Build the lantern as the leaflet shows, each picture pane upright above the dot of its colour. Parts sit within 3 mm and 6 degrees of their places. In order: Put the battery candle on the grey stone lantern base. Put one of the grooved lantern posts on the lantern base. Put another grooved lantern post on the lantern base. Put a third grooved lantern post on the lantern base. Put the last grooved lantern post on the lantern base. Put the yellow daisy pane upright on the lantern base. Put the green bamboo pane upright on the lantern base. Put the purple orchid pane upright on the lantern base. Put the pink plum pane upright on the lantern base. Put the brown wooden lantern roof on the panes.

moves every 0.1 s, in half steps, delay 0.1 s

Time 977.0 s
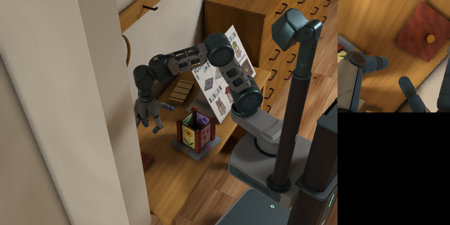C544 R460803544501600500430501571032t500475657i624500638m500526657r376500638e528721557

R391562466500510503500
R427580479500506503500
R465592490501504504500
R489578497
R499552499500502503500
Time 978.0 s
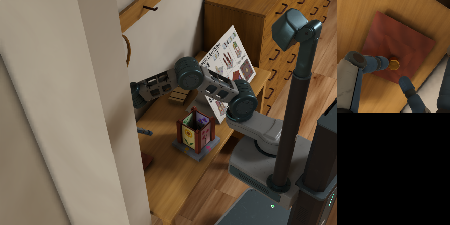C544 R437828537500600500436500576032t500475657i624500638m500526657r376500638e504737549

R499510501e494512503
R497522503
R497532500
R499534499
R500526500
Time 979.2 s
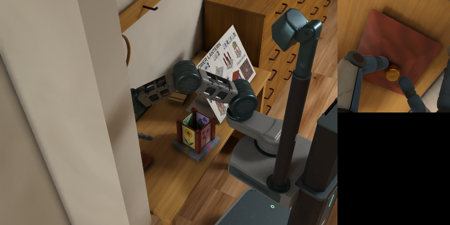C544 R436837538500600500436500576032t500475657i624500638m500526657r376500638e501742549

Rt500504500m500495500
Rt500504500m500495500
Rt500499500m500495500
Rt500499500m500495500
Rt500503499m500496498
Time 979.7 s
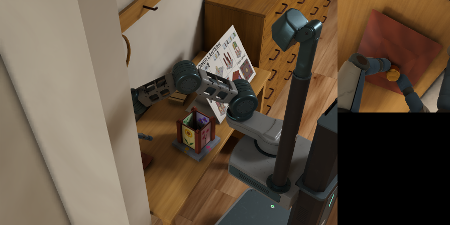C544 R436837538500600500436500576022t500478657i624500638m500519658r376500638e501742549

Rt500509497i497500503m500490495r504500504
Rt500508497i493500506m500491495r507500506
Rt500507497i493500506m500490495
R500492500i493500506r507500505
R500480500t500507497i493500505r507500505
R500458500t500508497i493500505m500488494r507500505
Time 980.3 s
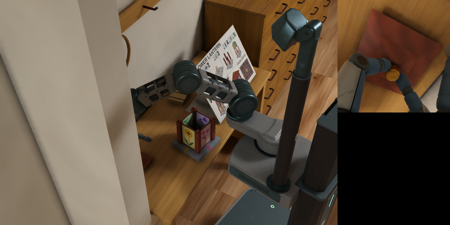C544 R436836538500600500436500576019t500480657i617500644m500518657r383500644e502741549

R500432500t500509496i493500505m500487493r507500505
R506408503t500510495i493500505m500485492r507500505
R518390507t500511495i493500504m500483491r507500504
R542390520501502499500t500513494i497500502m500481489r507500504
R569404536501506499500t500513493m500479488r506500503
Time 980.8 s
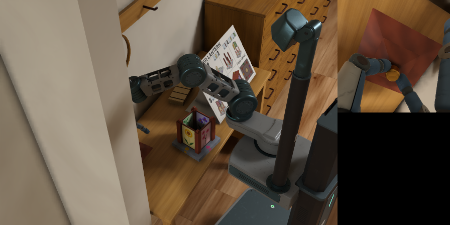C544 R439814539499600500436500577018t500481657i606500652m500517657r395500652e511730551

R590422546499506499500i498500501r506500503
R604436552499508499500i499500500r505500502
R608446553500508497500
R610452555500510497500t500513494i498500501r502500501
R613458555500510497500i496500502
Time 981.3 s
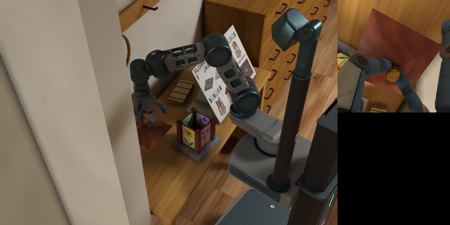C544 R461796550499600500440499580017t500481657i604500653m500517657r402500655e532719559

R615462555500510497500e613478541
R617468551500510497500
R621476547499508499500i497500501
R616496529499506499500
R605520512500506497500i497500501
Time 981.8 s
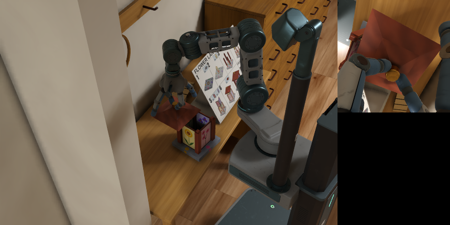C544 R492787564499600500447500585018t500481657i600500655m500517657r402500656e564713569

R579536501
R550536496500502497500
R523524497
R507510499
hold
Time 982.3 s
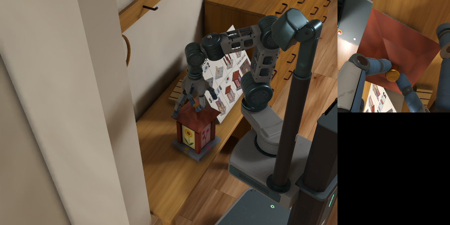C544 R510794565500600500450500587018t500481657i597500656m500517657r402500656e580713572

hold
hold
R500500500
R501502501
R500506503
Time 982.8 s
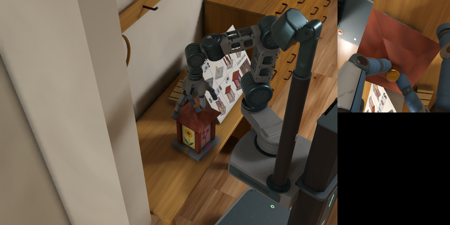C544 R510795565500600500450500587018t500481657i597500656m500517657r402500656e580713572

R499508501
R500508500
R501508499
R500508500
R500508500
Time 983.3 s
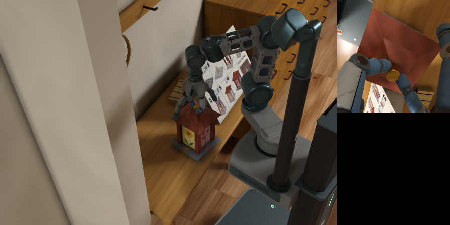C544 R510797565500600500450500587018t500481657i597500656m500517657r402500656e580713572

R500508500
R500506500
hold
hold
R500498500
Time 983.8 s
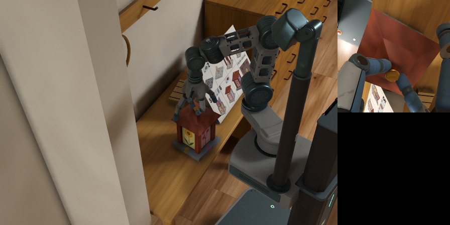C544 R510799565500600500450500587017t500481657i597500656m500517657r402500656e579713572

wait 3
R500500500t500511495m500484491
R500502500t500504498m500494497
R501502501t500499500m500501500
R501502501t500497500m500503500
Rt500495500m500505500
Rt500487500i512500494m500514500r488500493
Ri518500490m500512500r483500490
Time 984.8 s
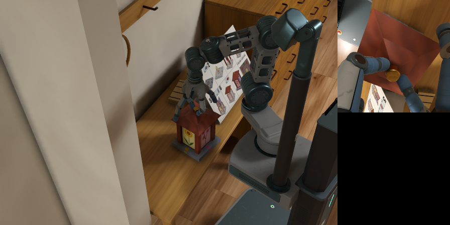C544 R510799565500600500450500587026t500476657i598500656m500522657r402500656e579713572

Rt500494500i518500489r482500489
R500500500i514500490m500503500r484500489
Ri510500492r489500492
Ri508500493r493500494
R500492500
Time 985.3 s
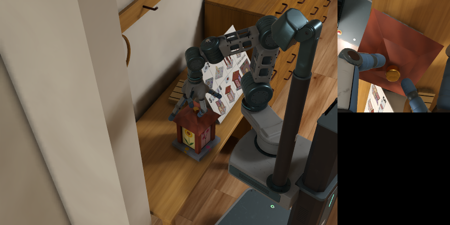C544 R510799565500600500450500587045t500468657i620500642m500532657r379500641e579713572

R500480500r498500498
R503462500
R508448503r499500499
R532448513
R559458526
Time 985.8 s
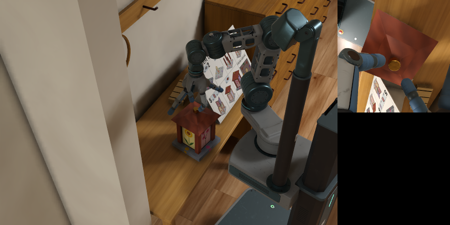C544 R512790566500600500450500587045t500468657i624500638m500532657r377500639e582713572

R570468532
R566476530
R548486523
R531492514
R515498507
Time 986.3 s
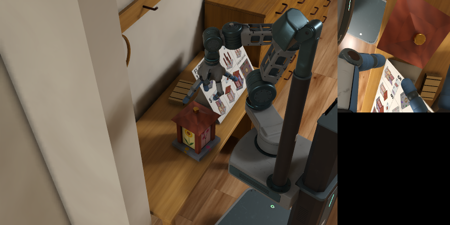C544 R528783573500600500450500587045t500468657i624500638m500532657r376500638e599716573

R504500501
hold
hold
hold
hold
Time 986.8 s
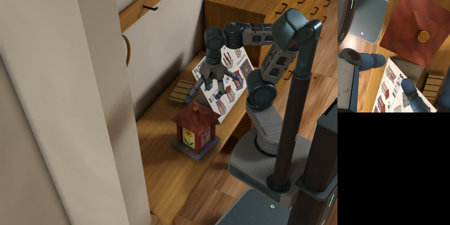C544 R529783573500600500450500587045t500468657i624500638m500532657r376500638e601717572

hold
hold
hold
hold
hold
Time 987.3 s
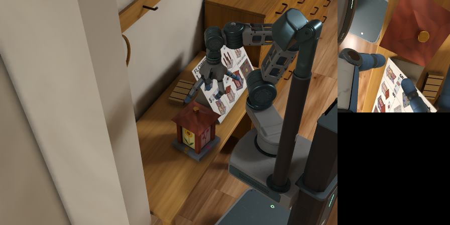C544 R529783573500600500450500587045t500468657i624500638m500532657r376500638e601717572

done
